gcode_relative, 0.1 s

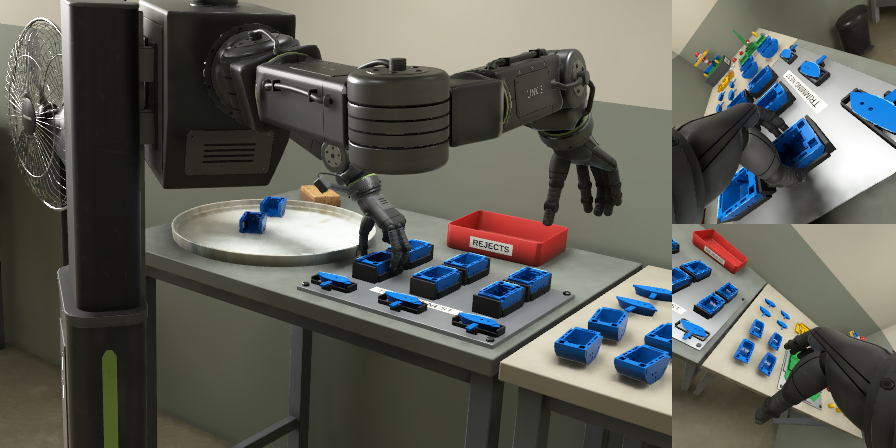R 449 -311 252, 0 0 -100, 91 42 0, 81, tips 13 -10 103, 18 89 104, 3 90 105, -11 90 102, -24 88 86. L 389 174 37, -1 0 -100, -56 83 1, 54, tips 12 -6 104, 20 -72 105, 5 -72 105, -8 -34 53, -18 -33 47. Base. Camera -223 -1319 553, 32 91 -27, 95 -32 4

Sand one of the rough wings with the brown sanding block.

T2 G91 G1 X0.0 Y0.0 Z0.0 A0.0 B0.0 C0.0 S54.4
T2 M100 (ring) 0.0 -0.1 1.2
